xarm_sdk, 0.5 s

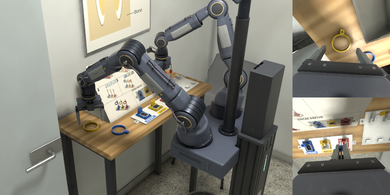R 428 -91 987, 0 -1 -100, -1 -100 1, 11. L 521 338 911, 0 0 -100, -55 -83 0, 100. Base. Camera -602 1306 1868, 55 -68 -50, -78 -63 0
right.set_servo_cartesian([427.9, -91.3, 987.0, 179.7, 0.1, -0.8])
right.set_gripper_position(83)
left.set_servo_cartesian([521.3, 338.3, 911.0, 179.8, -0.2, -33.6])
left.set_gripper_position(774)
base.move(0.0, 0.0, 0.0)

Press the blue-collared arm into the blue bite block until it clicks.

right.set_servo_cartesian([431.1, 49.4, 995.7, 180.0, -0.1, -0.7])
right.set_gripper_position(0)
left.set_servo_cartesian([521.2, 338.7, 911.0, 179.8, -0.2, -33.6])
base.move(0.2, -0.1, 0.0)
